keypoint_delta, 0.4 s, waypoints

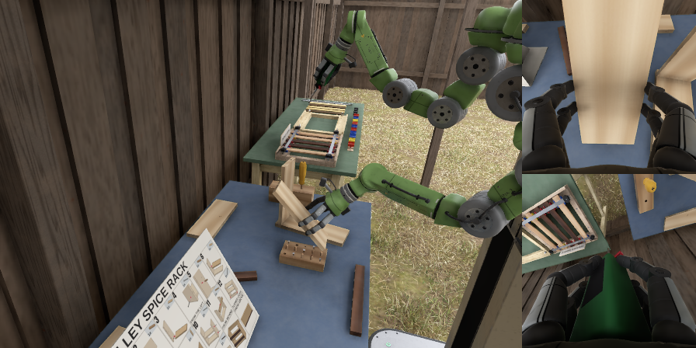R 262 271 1486, -36 88 32, -61 4 -79, 18, tips 19 -16 145, 18 18 145, -18 18 145, -18 -18 145. L 173 638 984, -71 69 12, 25 9 96, 94, tips 18 56 147, 18 -54 147, -18 -54 147, -18 56 147. Base. Camera 790, 1 43 90, 100 -3 0

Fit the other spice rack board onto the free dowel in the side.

R499499500492502489509500512t498528484i501458473m501458473r501541475 L537534526461392536448409570t500477500i500538496m500536497r500461497 B500500500
